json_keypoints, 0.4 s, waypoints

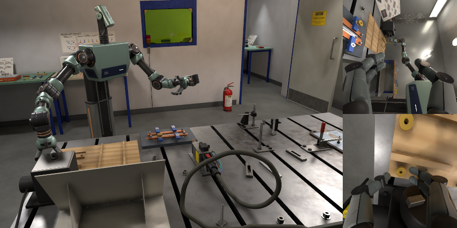R 414 -695 72, 4 -1 -100, 44 90 1, 40, tips 0 -29 145, 12 27 147, -12 28 147. L 546 143 295, -6 -100 -4, -7 -4 100, 64, tips 0 41 146, 12 -40 147, -12 -40 147. Base. Camera 1572 -1182 707, -58 74 -34, 79 61 -4
{"right": {"points": [409.0, -693.8, 191.7, 400.6, -722.0, 71.6, 426.9, -668.5, 72.0], "thumb": [0.0, -29.1, 145.3], "index": [11.5, 27.5, 146.9], "middle": [-11.5, 27.8, 146.7]}, "left": {"points": [553.5, 262.4, 300.0, 542.9, 141.3, 337.0, 549.0, 144.3, 253.2], "thumb": [0.0, 41.2, 145.7], "index": [11.5, -39.9, 146.6], "middle": [-11.5, -39.9, 146.6]}, "base": [0.0, 0.0, 0.000]}

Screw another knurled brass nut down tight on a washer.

{"right": {"points": [420.9, -698.4, 148.1, 411.5, -727.6, 28.3, 438.2, -674.3, 28.0], "thumb": [0.0, -29.2, 145.2], "index": [11.5, 27.4, 147.0], "middle": [-11.5, 27.5, 146.7]}, "left": {"points": [553.9, 262.4, 299.6, 543.4, 141.2, 336.7, 549.3, 144.2, 253.1], "thumb": [0.0, 40.7, 145.3], "index": [11.5, -39.7, 146.8], "middle": [-11.5, -39.7, 146.8]}, "base": [-0.2, 0.1, 0.000]}
